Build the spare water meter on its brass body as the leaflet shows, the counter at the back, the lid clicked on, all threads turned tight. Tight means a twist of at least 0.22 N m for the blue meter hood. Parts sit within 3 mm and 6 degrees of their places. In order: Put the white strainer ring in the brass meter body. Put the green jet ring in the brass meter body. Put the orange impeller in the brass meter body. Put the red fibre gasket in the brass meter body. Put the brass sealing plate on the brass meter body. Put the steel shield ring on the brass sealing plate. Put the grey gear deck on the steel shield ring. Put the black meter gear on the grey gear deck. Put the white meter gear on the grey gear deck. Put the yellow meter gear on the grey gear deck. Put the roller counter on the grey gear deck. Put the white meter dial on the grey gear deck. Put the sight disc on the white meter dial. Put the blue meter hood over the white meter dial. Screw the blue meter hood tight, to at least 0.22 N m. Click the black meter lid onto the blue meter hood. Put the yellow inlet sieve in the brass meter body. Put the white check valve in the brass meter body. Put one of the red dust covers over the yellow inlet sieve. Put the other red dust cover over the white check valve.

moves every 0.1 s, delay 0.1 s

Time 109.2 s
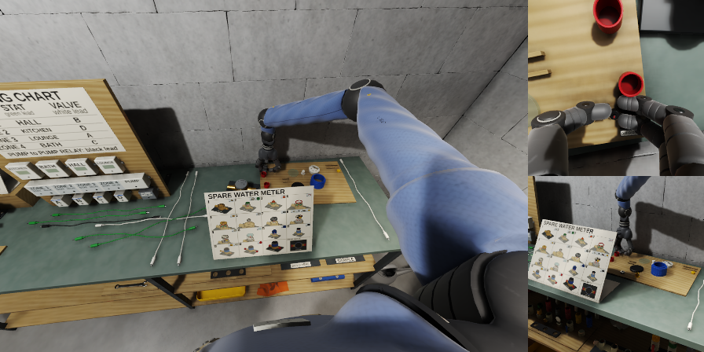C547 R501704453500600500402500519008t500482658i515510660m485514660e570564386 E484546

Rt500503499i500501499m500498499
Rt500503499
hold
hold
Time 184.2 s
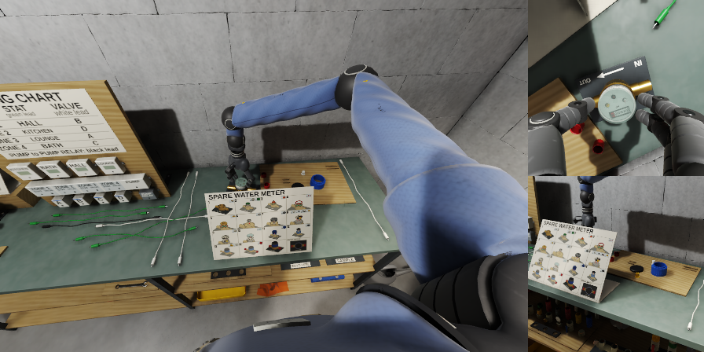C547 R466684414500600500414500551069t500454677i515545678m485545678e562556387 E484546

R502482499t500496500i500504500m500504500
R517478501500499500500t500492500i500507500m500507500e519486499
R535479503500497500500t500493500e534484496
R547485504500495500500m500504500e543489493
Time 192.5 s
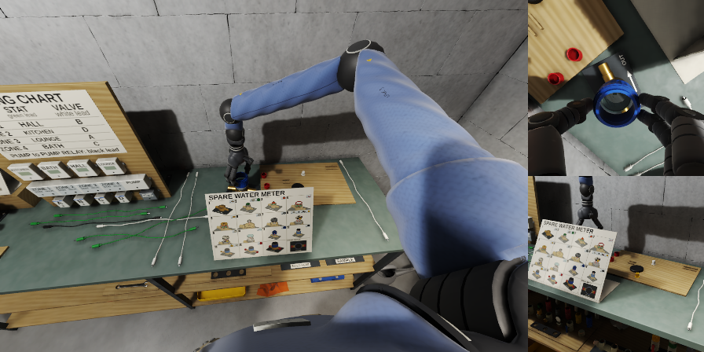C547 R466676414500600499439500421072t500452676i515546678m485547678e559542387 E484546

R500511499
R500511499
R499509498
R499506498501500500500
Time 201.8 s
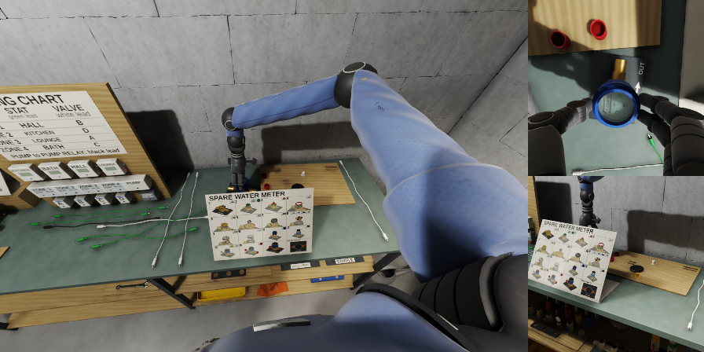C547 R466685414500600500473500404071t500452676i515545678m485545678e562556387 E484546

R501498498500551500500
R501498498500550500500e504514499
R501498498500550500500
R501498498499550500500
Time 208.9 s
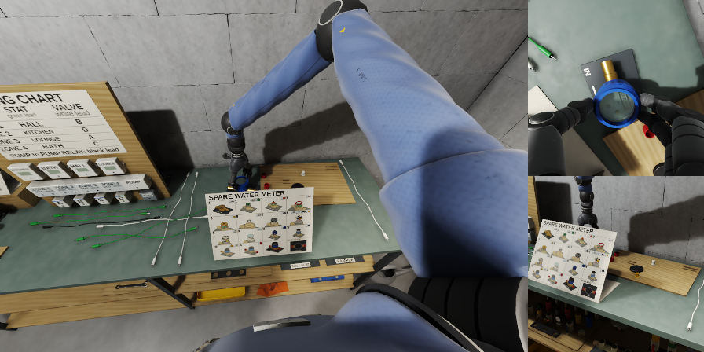C547 R466684414500600500560500580072t500453676i515547678m485546678e542524384 E484546

R499498499500549500500
R499498499500553500500
R500498499500553500500e513524504
R500498499500553500500
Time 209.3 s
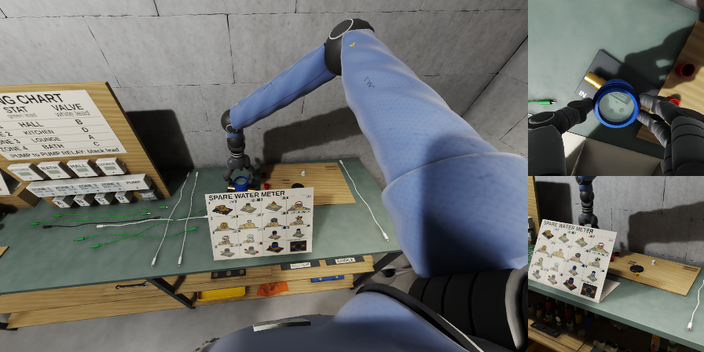C547 R466684414500600500599500517071t500452677i515546678m485546678e550533386 E484546

R500498499500553500500
R500498499500552500500e510520502
R500498499500551500500
R500498499500551500500
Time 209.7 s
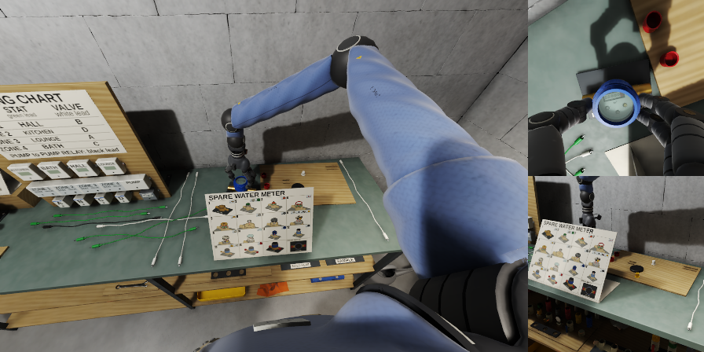C547 R466684414499600500582501443071t500452677i515546678m485545678e555541387 E484546

R500498499500551499500
R500498499499550499500
R501498499500550500500
R501498499500551500500
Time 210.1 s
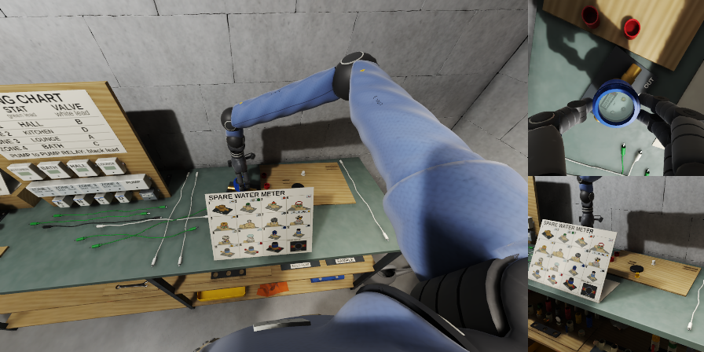C547 R466684414500600500521500402071t500452677i515546678m485545678e560550387 E484546

R501498499500551500500e504515500
R501498498499550500500
R501498498499550500500
R501498498500551500500e505517499
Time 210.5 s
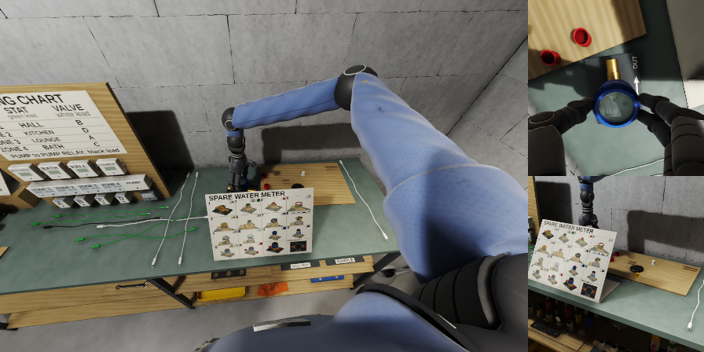C547 R466685414500600500457500410071t500452677i515546678m485546678e562556387 E484546

R501498498500551500500
R500498498499550500500
R500498498499550500500
R500498498500550500500e501514499
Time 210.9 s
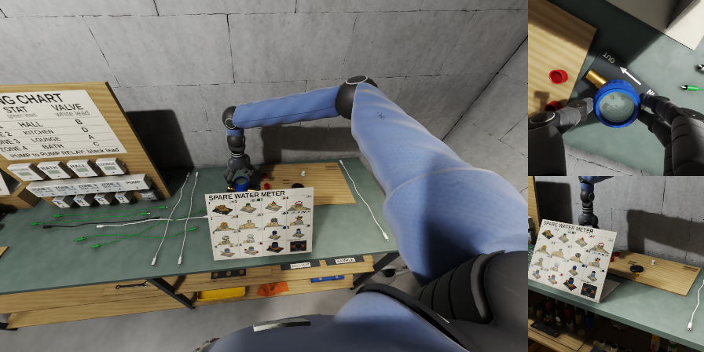C547 R466685414500600500404500472071t500453677i515547678m485547678e564564386 E484546

R500498498500551500500
R500498498500551500500
R499498498500550501500
R499498498500549501500e503513498
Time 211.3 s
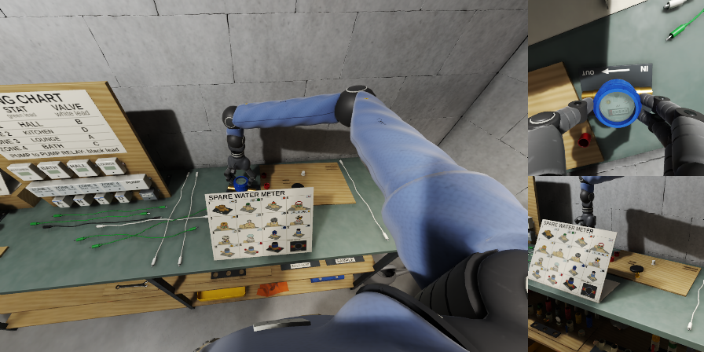C547 R466684414500600500411500545071t500453677i515547678m485547678e566571386 E484546

R499498498500549500500
R499498499500548500500
R499498499500548500500e502512498
R500498499500543500500e501497500
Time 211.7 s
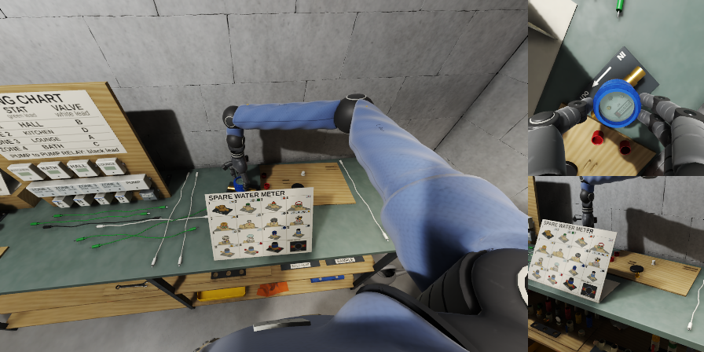C547 R466685414500600499463501593071t500453677i515547678m485546678e566575385 E484546

R500498499501535500500e497480503
R500498499501523500500e497478503
hold
hold
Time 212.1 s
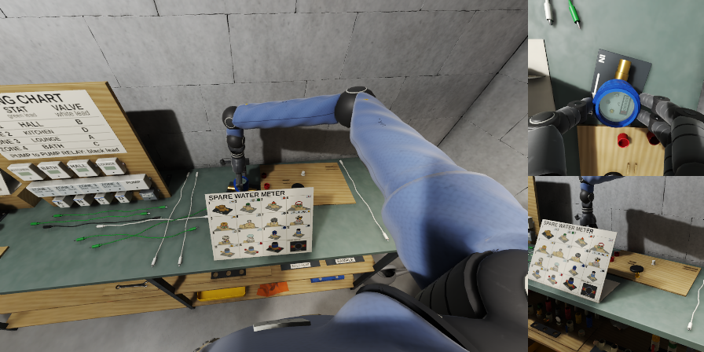C547 R466685414500600500498500600071t500453677i515547678m485546678e565569386 E484546

hold
Rt500508499i500494500m500494500
Rt500502500i500499500m500499500
Rt500499500i500501500m500501500
Rt500498500i500502500m500502500
Rt500497500i500504500m500504500
R499498499t500495500i500506500m500506500
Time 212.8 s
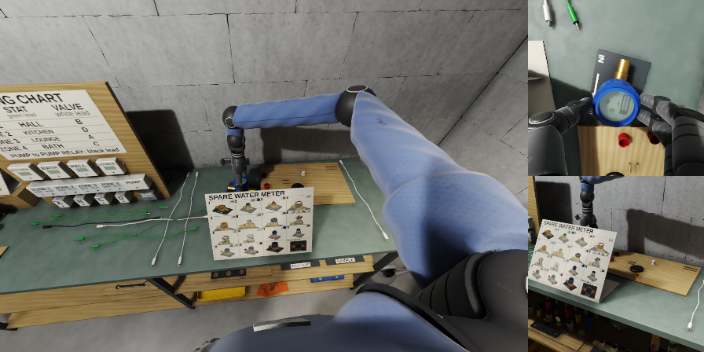C547 R466684414500600500498500600076t500450677i515549678m485548678e565569386 E484546

R499498499500500500500t500495500i500504500
Rt500497500
R499499498500496500500e497495501
R499499498500485500500e495482502
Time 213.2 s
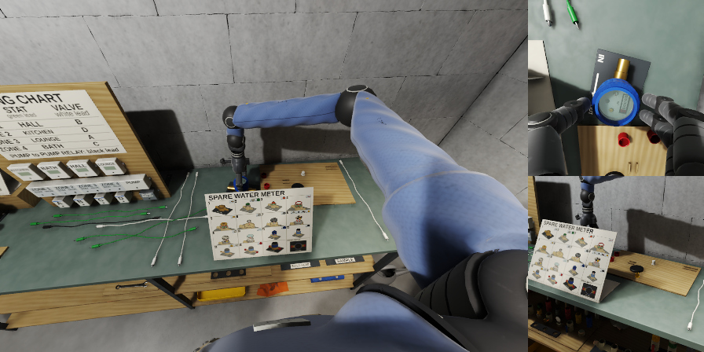C547 R466684414500600500497500600085t500446677i515553678m485553678e565567386 E484546

R499498499500472500500
R499497499500460500500e493483502
R499499498500452500500
R499498498501450500500e493484502
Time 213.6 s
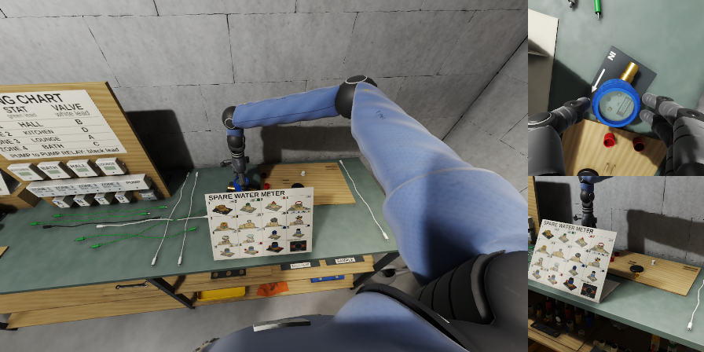C547 R466684414500600500452500588085t500446677i515553678m485553678e563559387 E484546

R500499498501450500500
R500498499500450500500
R500498499500449500500
R499498499500451500500
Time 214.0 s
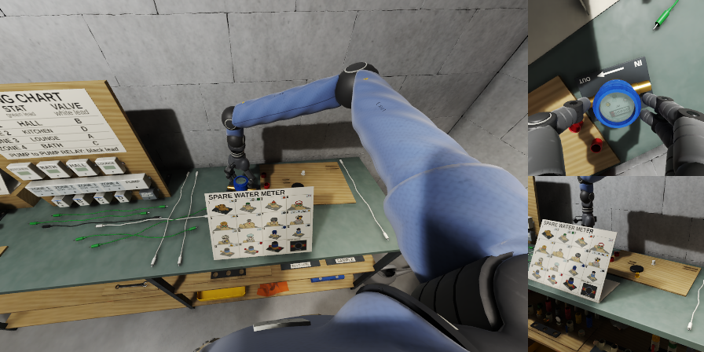C547 R466684414500600500409500541085t500446677i515553678m485553678e561553387 E484546

R499499499500455500500
R499498499501457500500
R500498499501454499500
R499498498500451499500e487483500
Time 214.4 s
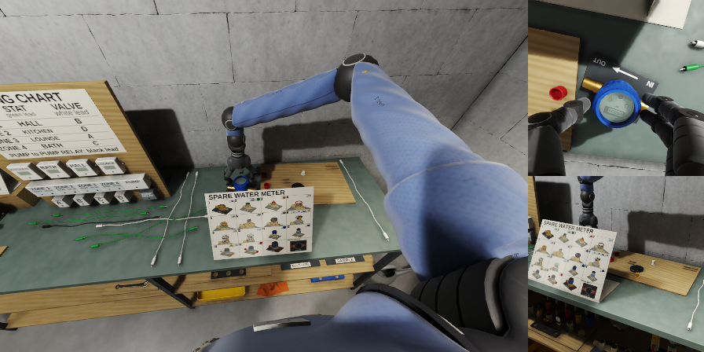C547 R466684414500600500406500465085t500446677i515553678m485553678e558547387 E484546

R499499499500450500500
R499499499500450500500e489482499
R500499499500449500500
R499498499501448500500
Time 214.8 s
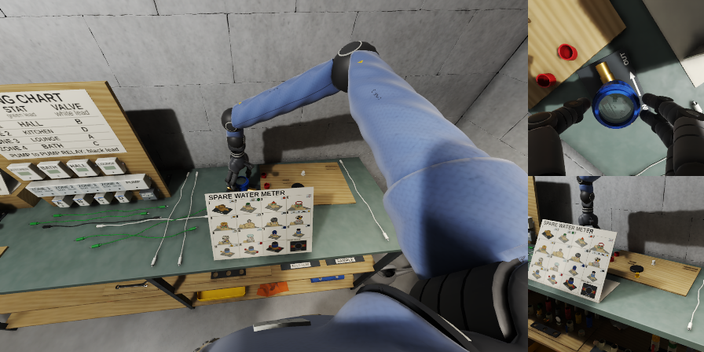C547 R466684414500600500455500411085t500446677i515553678m485553678e553538387 E484546

R499498499501447500500e486481498
R499498499500447500500
R499497499500447500500
R500499499501447500500e482483497
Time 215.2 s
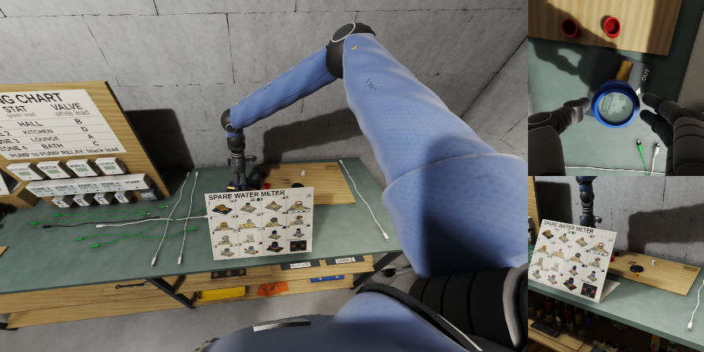C547 R466684414500600500532500405085t500446677i515553678m485553678e548530386 E484546

R499499498501448500500
R499498498500448500500
R499499498500447500500e478484495
R499498499501447500500
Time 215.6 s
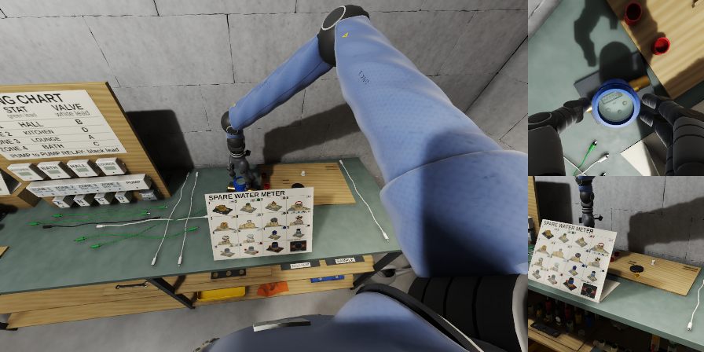C547 R466684414500600500589500455085t500446677i515553678m485553678e539521383 E484546

R499498498501448500500
R500498499500449500500e484491496
R500499499500451500500e493499499
R499499499500452500500e497502500
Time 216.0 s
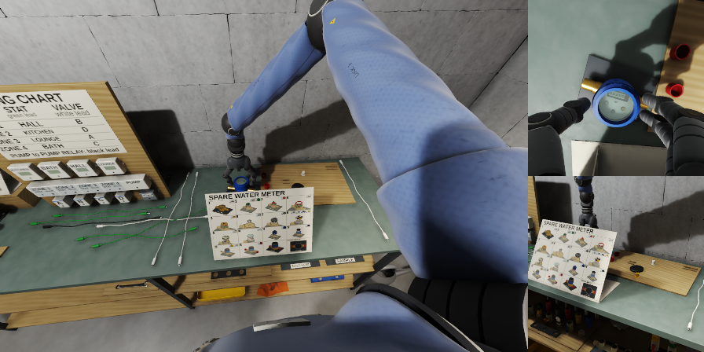C547 R466684414500600500598500521085t500446677i515553678m485553678e534516382 E484546

R500499499500452500500e499504501
R499498499501456500500e504508503
R499498498501463500500e514516506
R500498498500474500500t500508500i500492500m500492500e514518506
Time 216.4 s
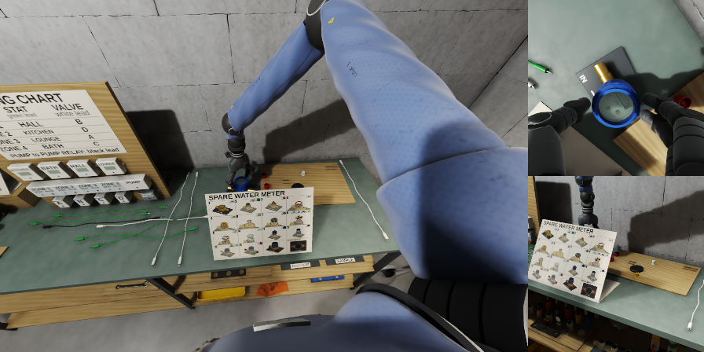C547 R466684414500600500556500583085t500446677i515553678m485553678e536518382 E484546

R500499499500488500500t500512500i500488500m500488500
Rt500512500i500488500m500488500
Rt500500499i500499500m500501500
Rt500504499i500497499m500498499
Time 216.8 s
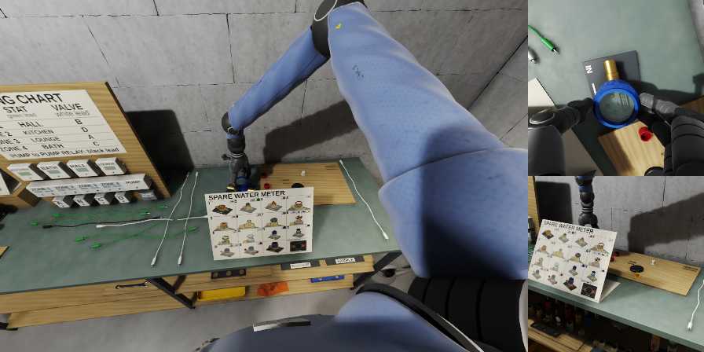C547 R466684414500600500541500591073t500452677i515547679m485546679e537519383 E484546

Rt500509499i500493499m500495499
R500498499500507500500t500510499i500492499m500493499e508513504
R500498499500519500500t500512498i500490499m500491499
R500498499500533500500i500489499m500490499
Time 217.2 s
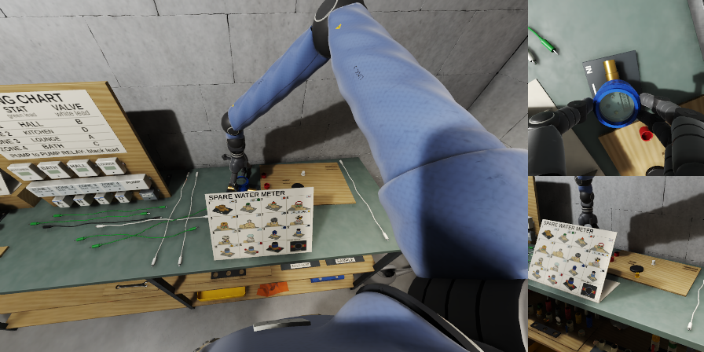C547 R466684414500600500548500588072t500453677i515548678m485547678e541523384 E484546

R499498499500544500500m500491499
R499498499500551500500
R500498499500552500500
R500498499500552500500
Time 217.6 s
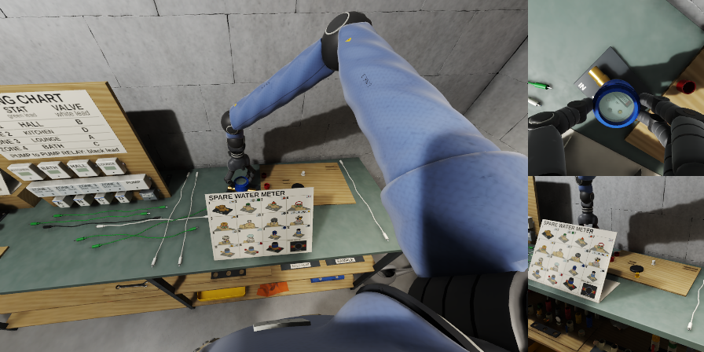C547 R466685414500600500592500540072t500452677i515547678m485546678e548531386 E484546

R500498499500552500500
R500498499500552500500e511521502
R500498499500552500500
R500498499500551500500
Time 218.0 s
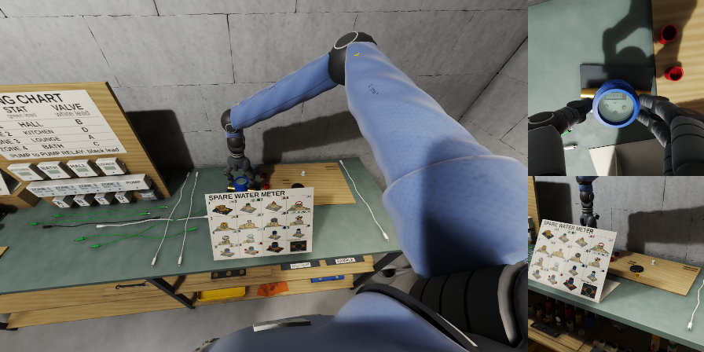C547 R466684414500600500593500464072t500451676i515546678m485545678e554539387 E484546

R500498499500551500500
R500498499500552500500e508521501
R500498499500552501500
R501498499500552500500
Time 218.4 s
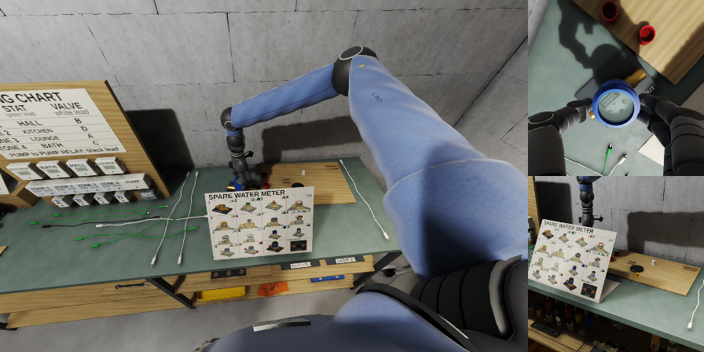C547 R466684414500600500543500410072t500451676i515546678m485545678e559548387 E484546

R501498499500552500500e507519501
R501498499500551500500
R501498499500550500500
R501498499500550500500e505516499
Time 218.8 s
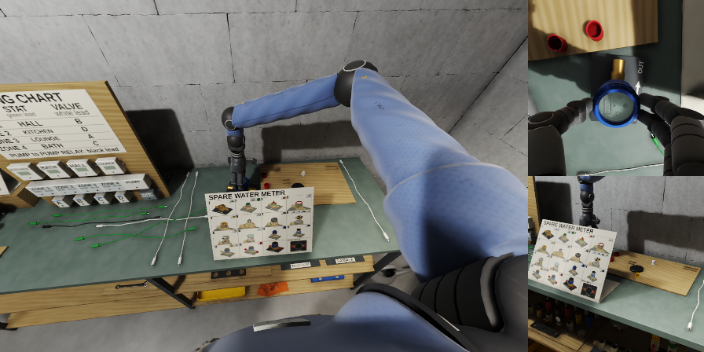C547 R466684414500600500468500405072t500452676i515546678m485546678e562556387 E484546

R501498498500550500500
R500498498500549500500
R500498498500549500500
R500498498500549500500e501516499
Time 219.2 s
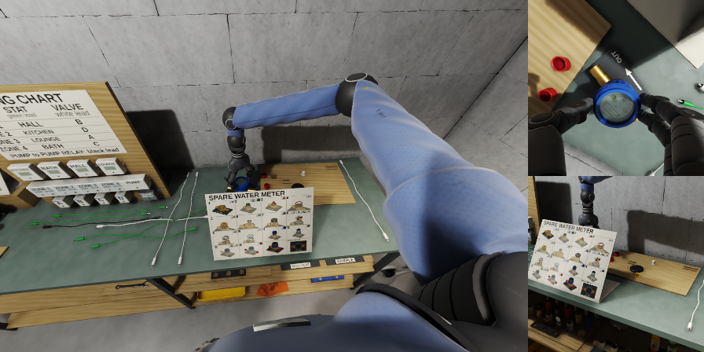C547 R466685414500600500413500451072t500453676i515547678m485546678e565564386 E484546

R500498498500549500500
R500498498500549500500
R500498498500549500500e500513499
R500498499500549500500
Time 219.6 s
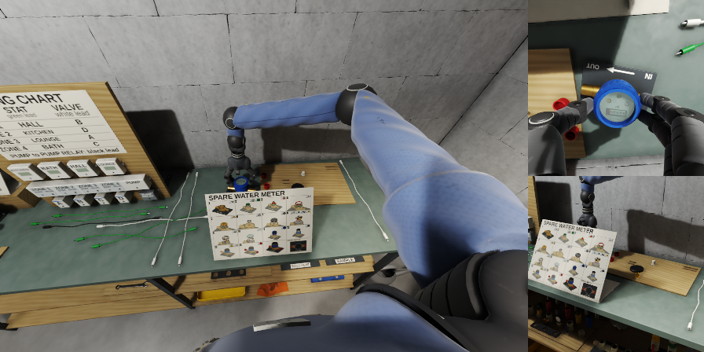C547 R466685414500600500402500522072t500453676i515547678m485547678e566569386 E484546

R499498499500549500500e499510499
R499498499500543500500e496496501
R499498498500534500500e493481503
R499498499500520500500e495484502
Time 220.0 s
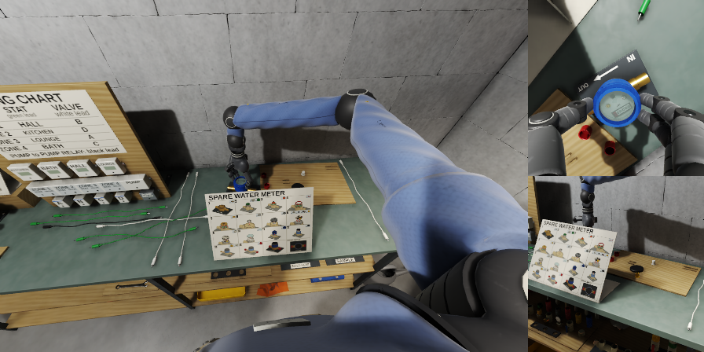C547 R466685414500600500436500577071t500453676i515547678m485546678e565567386 E484546

R500498499500508500500
hold
hold
R499498498500502500500t500509499i500492499m500493499
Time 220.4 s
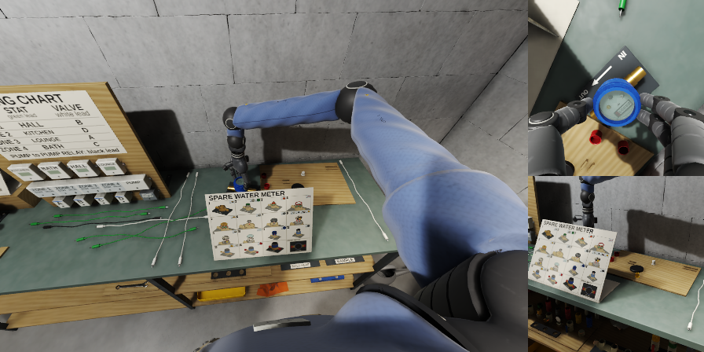C547 R466685414500600500444500583072t500453676i515547678m485546678e565566386 E484546

Rt500503500i500497500m500497500
Rt500499500i500501500m500501500
Rt500498500i500502500m500502500
Rt500497500i500503500m500503500
